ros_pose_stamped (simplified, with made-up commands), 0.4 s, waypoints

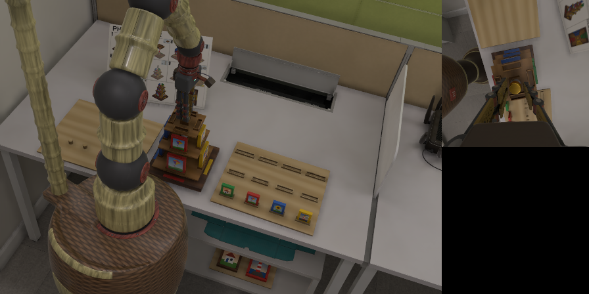R 483 132 271, 0 -1 -100, 99 14 0, 38. Base. Camera -556 -586 1454, 60 33 -73, 56 -82 9
pose: {position: {x: 0.4835, y: 0.1317, z: 0.2714}, orientation: {x: 0.656, y: 0.755, z: -0.004, w: 0.001}}
gripper: {position: 0.0376}
base: {forward: 0.0000, left: 0.0000, turn_left: 0.000}

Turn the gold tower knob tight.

pose: {position: {x: 0.4834, y: 0.1322, z: 0.2714}, orientation: {x: 0.210, y: 0.978, z: -0.002, w: 0.000}}
